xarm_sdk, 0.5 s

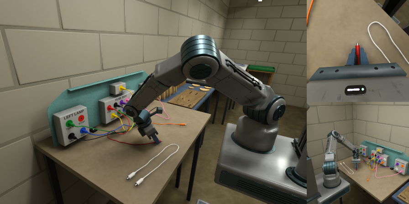R 458 103 16, -33 -38 -87, -75 66 0, 12. Base. Camera 173 723 492, 42 -83 -37, -88 -46 4
arm.set_servo_cartesian([458.3, 102.7, 15.6, 180.0, -30.0, -131.3])
arm.set_gripper_position(90)
base.move(0.0, 0.0, 0.0)

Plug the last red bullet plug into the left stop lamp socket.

arm.set_servo_cartesian([507.7, 139.5, 81.7, 179.9, -29.8, -102.2])
arm.set_gripper_position(0)
base.move(0.1, 0.0, 0.0)
